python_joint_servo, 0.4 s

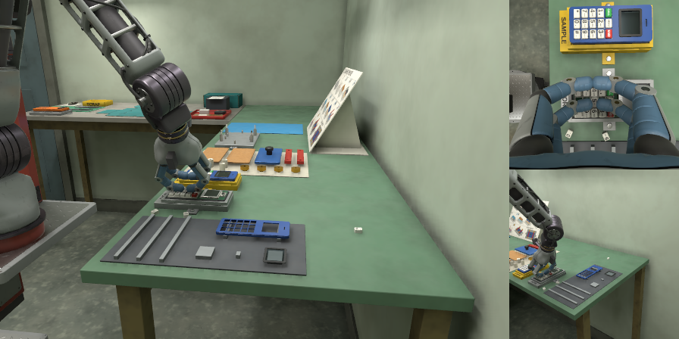R joints 5 14 127 38 49 -33, 726 83 857, 0 47 -88, 100 1 0, 0, tips 18 -8 130, 18 5 130, -18 10 131, -18 -10 131. Torso joints 263. Base. Camera 964 -663 1141, -11 95 -31, 99 12 0
arm.servo_j([0.085, 0.246, 2.213, 0.669, 0.854, -0.583])
arm.gripper.move(0.000)
arm.move_thumb(0.018, -0.008, 0.130)
arm.move_index(0.018, 0.005, 0.130)
arm.move_middle(-0.018, 0.010, 0.131)
arm.move_ring(-0.018, -0.010, 0.131)
torso.move(0.263)
base.move(0.000, 0.000, 0.000)

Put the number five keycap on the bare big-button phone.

arm.gripper.move(0.012)
arm.move_thumb(0.018, -0.014, 0.130)
arm.move_index(0.018, 0.014, 0.130)
arm.move_middle(-0.018, 0.014, 0.130)
arm.move_ring(-0.018, -0.014, 0.130)
